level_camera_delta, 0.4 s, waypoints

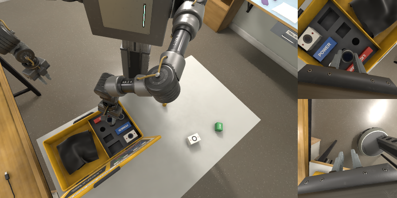R -507 726 483, 0 100 0, 40 0 92, 24. L -145 783 280, -11 96 -26, -91 0 41, 35. Camera 875, 8 88 47, 100 -9 0

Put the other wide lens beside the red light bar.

R500500500 L501505500500500500465
